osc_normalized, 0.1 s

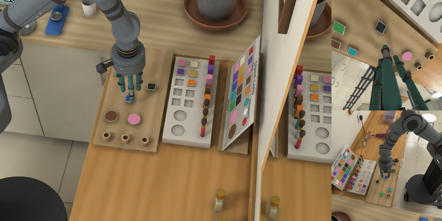R 526 16 59, 1 0 -100, 72 -69 0, 41. Base. Camera 237 -1028 1477, 21 54 -82, 94 -35 1

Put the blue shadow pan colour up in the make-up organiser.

[-0.004, 0.003, -0.024, 0.000, 0.000, 0.000, 0.35, 0.000, 0.000, 0.000]
